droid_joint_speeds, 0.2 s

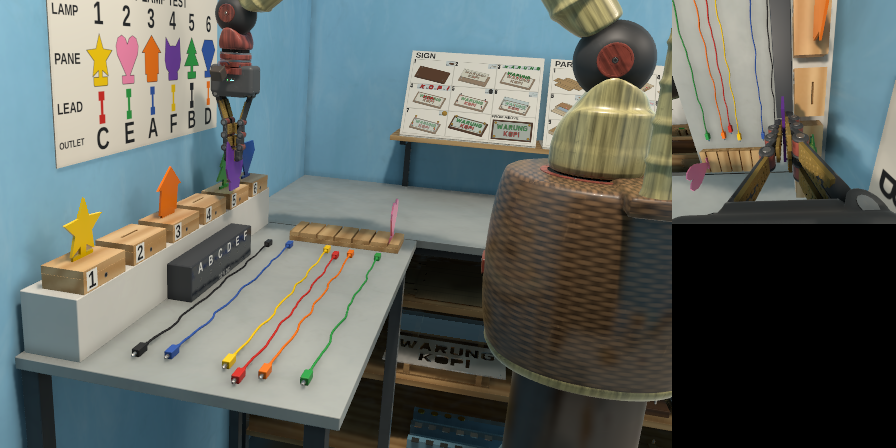R joints 6 37 23 67 -1 53 83, 738 -75 239, 0 -1 -100, 100 2 0, 3. Torso joints 342. Base. Camera 206 1171 471, 23 -94 -27, -97 -25 6

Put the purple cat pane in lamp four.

[-0.15, 0.41, -0.19, -0.46, 0.00, 0.24, 0.15, 1.00, 0.000, 0.000, 0.000, 0.00]
